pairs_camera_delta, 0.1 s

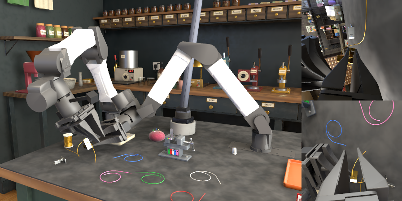R -146 101 756, 48 85 24, -46 47 -75, 22. L -199 138 838, -61 43 -67, 40 89 22, 10. Camera 1179, 0 -98 -18

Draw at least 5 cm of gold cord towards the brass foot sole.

R: position x=-1 y=-5 z=+0 rotation rx=-0.4 ry=+0.8 rz=-0.7 | L: position x=+0 y=+0 z=+0 grip=-10
